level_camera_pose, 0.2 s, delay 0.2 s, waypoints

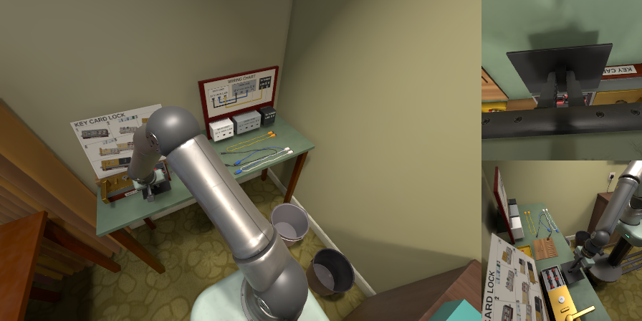R -392 678 499, -20 90 38, -89 0 -47, 12. Camera 1532, 0 72 70, 100 0 0
R402669375480590538411500453012

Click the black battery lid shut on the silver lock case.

R395662392480590538411500454000
